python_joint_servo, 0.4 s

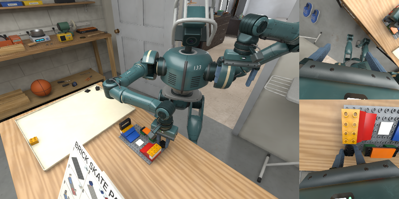R joints 88 23 -87 96 -91 92 87, 451 -51 36, 0 -1 -100, -24 -97 1, 31. L joints -18 135 63 110 -37 101 -122, 296 192 321, 0 0 -100, 0 -100 0, 110. Torso joints 265. Base. Camera 891 1 626, -77 -20 -60, -25 97 0
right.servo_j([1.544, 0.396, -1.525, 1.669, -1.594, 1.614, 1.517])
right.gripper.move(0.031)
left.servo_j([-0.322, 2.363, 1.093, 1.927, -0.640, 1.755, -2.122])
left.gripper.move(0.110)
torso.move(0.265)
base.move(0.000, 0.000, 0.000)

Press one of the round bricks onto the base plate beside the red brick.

right.servo_j([1.535, 0.396, -1.531, 1.668, -1.602, 1.605, 1.515])
right.gripper.move(0.000)
